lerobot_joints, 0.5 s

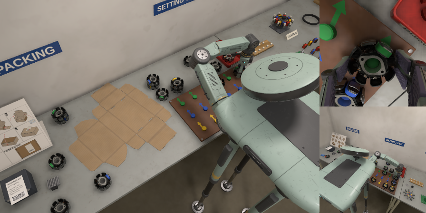R joints 4 107 94 98 74 84 -135, 535 -417 34, 0 0 -100, 56 -83 0, 81. Torso joints 565. Base. Camera -113 639 1225, 48 -32 -82, -55 -83 0
{"j1.pos": 3.9, "j2.pos": 107.0, "j3.pos": 93.8, "j4.pos": 98.1, "j5.pos": 73.6, "j6.pos": 84.2, "j7.pos": -134.5, "grip.pos": 68, "t1.pos": 565.2, "forward.pos": 0.0, "left.pos": 0.0, "turn_left.pos": 0.0}

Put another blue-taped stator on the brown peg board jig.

{"j1.pos": 3.7, "j2.pos": 107.1, "j3.pos": 93.6, "j4.pos": 97.9, "j5.pos": 73.5, "j6.pos": 84.4, "j7.pos": -134.2, "grip.pos": 78, "t1.pos": 565.3, "forward.pos": 0.0, "left.pos": 0.0, "turn_left.pos": 0.0}
